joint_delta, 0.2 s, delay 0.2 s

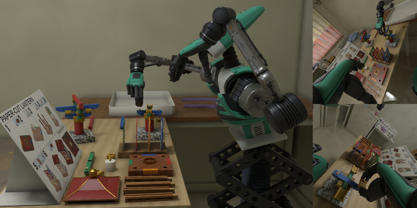R joints 115 47 -85 101 120 -69 -36, 498 -60 164, 0 0 -100, 1 100 0, 21, tips 15 28 124, 24 64 125, 6 65 125, -10 42 56, -22 42 51. L joints 132 102 -55 119 123 -106 1, 297 369 335, 0 -1 -100, -86 50 0, 96, tips 15 12 123, 21 -106 124, 4 -106 125, -13 -107 122, -28 -104 102. Torso joints 135. Base. Camera 392 1473 498, 2 -98 -22, -100 -2 0

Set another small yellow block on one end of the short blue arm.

R496502495504498508496485t502515496i499493498m499494498r499499501l500500500 B500500500
